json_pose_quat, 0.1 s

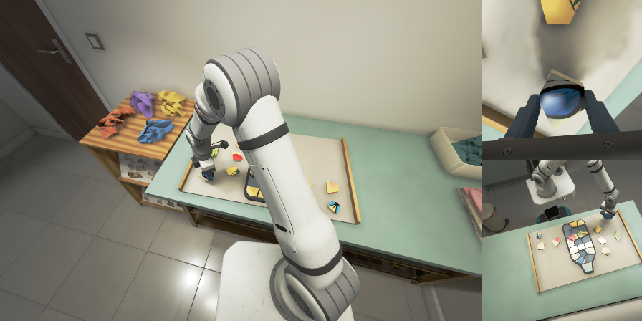R 444 338 70, 0 0 -100, -85 -53 0, 53. Base. Camera -1 157 739, 62 5 -79, 9 -100 0
{"arm": {"position": [0.444, 0.338, 0.070], "rotation": [0.002, -0.873, 0.487, 0.002], "gripper": 0.053}, "base": [0.000, 0.000, 0.000]}

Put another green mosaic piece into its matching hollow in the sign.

{"arm": {"position": [0.479, 0.299, 0.076], "rotation": [0.001, -0.870, 0.493, 0.001], "gripper": 0.037}}
